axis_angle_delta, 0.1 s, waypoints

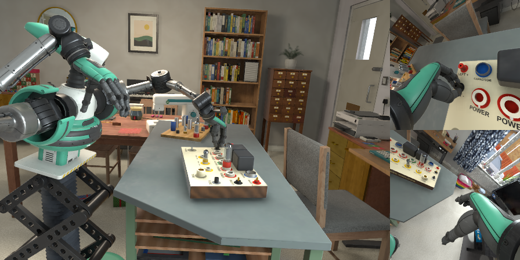R 341 -328 289, 1 0 -100, 100 0 1, 96, tips 15 -12 123, 21 106 124, 4 106 125, -13 107 122, -28 104 102. L 618 183 72, -1 -1 -100, -59 -81 1, 11, tips 17 -33 124, 23 -60 125, 6 -58 124, -10 -40 59, -21 -40 53. Base. Camera 684 -1038 433, -13 96 -24, 99 15 5

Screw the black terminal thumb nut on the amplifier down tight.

right position: 0.0 0.0 0.1; rotation: 0.16 0.99 -0.06 0.4
left position: 0.1 0.0 0.1; rotation: 0.00 -0.02 -1.00 24.4; gripper: 0.0; thumb: -0.2 -1.4 -0.5; index: -0.1 0.8 -0.3; middle: 0.1 0.5 -0.2; ring: 0.0 -0.2 -0.3; little: 0.0 -0.1 -0.2
base: 0.0 0.0 0.0
